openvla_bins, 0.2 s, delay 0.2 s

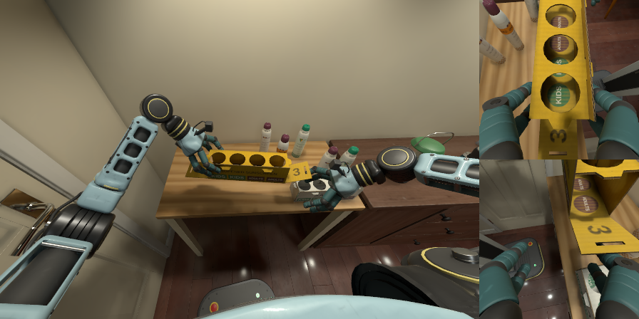R 217 101 504, -70 41 59, 12 -74 66, 89, tips 19 -53 131, 19 53 131, -19 53 131, -19 -53 131. L -80 6 520, 57 59 58, -8 74 -67, 67, tips 19 42 131, 19 -41 131, -19 -42 131, -19 42 131. Base. Head -12 48. Camera 618, 0 -67 -74

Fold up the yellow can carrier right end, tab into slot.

118 121 121 128 128 128 207 128 128 128 128 128 128 128 128 128 128 128 128 128 128 128 128 128 128 119 128 128 128 128 128 128 128 128 128 128 128 128 128 128 128 128 128
